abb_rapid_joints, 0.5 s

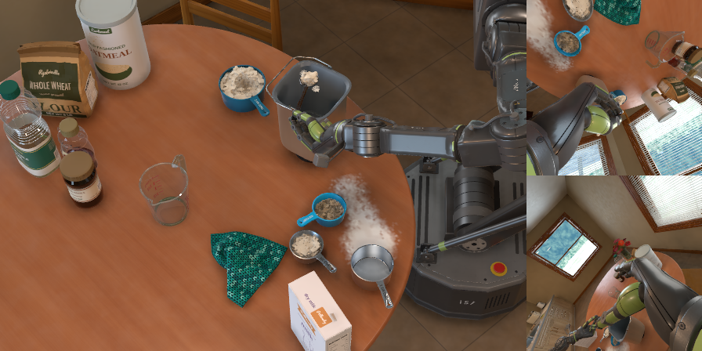R joints 72 55 -21 127 -97 67 -69, 410 -117 579, 14 97 -19, 99 -15 -7, 96, tips 15 -12 123, 21 106 124, 4 106 125, -13 107 122, -28 104 102. L joints 3 107 -22 115 -30 22 -68, 473 334 294, 72 -69 3, -7 -3 100, 0, tips 15 -40 123, 24 -52 124, 5 -53 123, -10 -43 56, -22 -42 50. Torso joints 424. Camera 306 1523 1734, 12 -58 -81, -99 -13 -6
T_ROB_R: MoveAbsJ [71.7,54.8,-20.6,126.6,-97.3,66.7,-69.4], vmax, fine, tool0;
T_ROB_R: g_MoveTo 96.0;
T_ROB_R: Set_thumb [14.9,-12.0,123.1];
T_ROB_R: Set_index [21.1,105.6,124.2];
T_ROB_R: Set_middle [3.9,106.3,125.3];
T_ROB_R: Set_ring [-12.5,106.7,121.6];
T_ROB_R: Set_little [-28.1,104.3,102.2];
T_ROB_L: MoveAbsJ [3.4,106.6,-22.1,115.0,-29.6,22.0,-67.9], vmax, fine, tool0;
T_ROB_L: g_MoveTo 0.0;
T_ROB_L: Set_thumb [15.1,-39.9,123.4];
T_ROB_L: Set_index [23.9,-52.1,124.1];
T_ROB_L: Set_middle [5.4,-52.7,123.3];
T_ROB_L: Set_ring [-10.3,-43.0,55.6];
T_ROB_L: Set_little [-21.9,-41.9,50.4];
Set_torso [424.4];

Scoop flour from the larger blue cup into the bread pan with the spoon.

T_ROB_R: MoveAbsJ [71.6,54.9,-20.5,126.7,-97.3,66.6,-69.4], vmax, fine, tool0;
T_ROB_L: MoveAbsJ [-15.2,118.6,0.6,111.7,-40.7,23.7,-71.0], vmax, fine, tool0;
T_ROB_L: Set_thumb [16.3,-51.9,118.9];
T_ROB_L: Set_index [22.8,-48.3,122.6];
T_ROB_L: Set_middle [4.7,-45.7,119.8];
T_ROB_L: Set_ring [-10.6,-43.3,55.5];
T_ROB_L: Set_little [-21.5,-41.9,50.3];
